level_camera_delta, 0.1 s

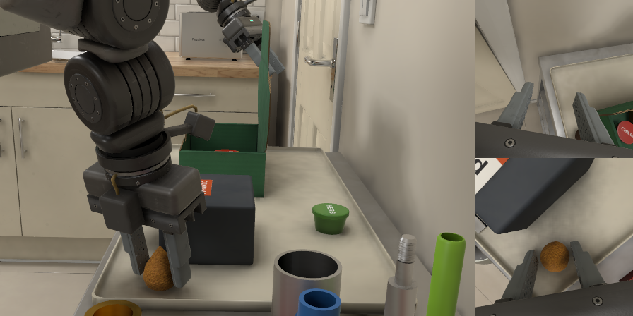R -74 271 526, 13 97 23, 87 0 -49, 43. L 78 127 1140, 61 75 -27, -40 0 -92, 52. Base. Camera 1147, 1 27 96, 100 -3 0

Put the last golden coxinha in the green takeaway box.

R500500500500500501498 L500500500 B500500500
